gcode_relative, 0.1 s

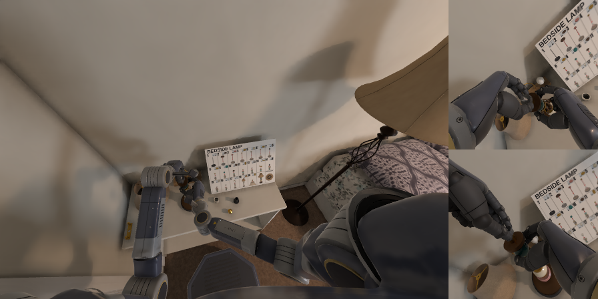R 477 96 223, 59 69 -42, 76 -65 0, 32, tips 15 23 124, 24 69 125, 6 71 125, -10 43 56, -22 42 51. L 483 100 291, 0 0 -100, -99 16 0, 18, tips 22 -28 124, 23 -62 126, 5 -60 125, -10 -42 56, -22 -41 51. Base. Camera 107 -16 901, 62 -15 -77, -23 -97 0

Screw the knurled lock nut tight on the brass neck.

T1 G91 G1 X0.0 Y0.0 Z0.0 A0.0 B0.0 C0.0 S17.1
T2 G91 G1 X0.0 Y0.0 Z0.0 A0.0 B0.1 C-10.5 S0.0
T2 M100 (thumb) -0.7 -1.7 -1.6
T2 M100 (index) -0.1 0.9 -0.9
